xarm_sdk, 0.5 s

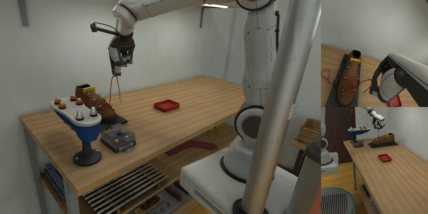R 622 205 203, 2 3 -100, 96 -30 1, 0, tips 24 59 156, 26 75 157, 9 63 92, -14 60 82, -31 58 75. Base. Camera -253 597 445, 75 -55 -37, -58 -82 4
arm.set_servo_cartesian([622.1, 204.7, 202.7, 179.4, -1.7, 72.8])
arm.set_gripper_position(0)
arm.move_thumb(24.4, 58.6, 156.0)
arm.move_index(26.5, 75.2, 157.3)
arm.move_middle(9.5, 63.3, 91.5)
arm.move_ring(-14.3, 59.9, 82.1)
arm.move_little(-30.7, 58.4, 74.6)
base.move(0.0, 0.0, 0.0)

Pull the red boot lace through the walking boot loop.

arm.set_servo_cartesian([543.7, 187.1, 194.4, 180.1, -0.1, 60.0])
arm.move_thumb(25.2, 64.6, 152.9)
arm.move_index(27.3, 71.1, 155.1)
arm.move_middle(9.5, 63.3, 91.4)
arm.move_ring(-14.5, 60.2, 81.8)
arm.move_little(-30.5, 58.4, 75.2)
base.move(0.1, 0.0, 0.0)
